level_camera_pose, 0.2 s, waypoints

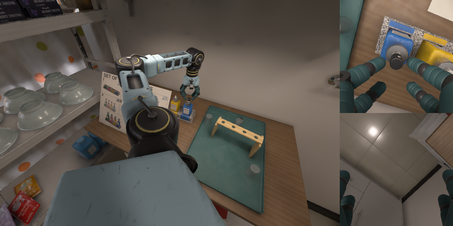R 513 246 -163, 0 100 0, -22 0 98, 112, tips 19 -66 131, 19 66 131, -19 66 131, -19 -66 131. L 109 452 593, 0 100 -1, -99 0 12, 26, tips 18 21 131, 19 -21 131, -19 -22 131, -19 22 131. Base. Head 77 45. Camera 600, 0 70 71, 100 0 0
R628562209500600500478500598112t500500500i500500500m500500500r500500500 L527613398500600499401500512026t500500500i500500500m500500500r500500500 B500500500 E500500

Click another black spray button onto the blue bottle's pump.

L527613398500600499401500512018t500496500i500504500m500504500r500495500
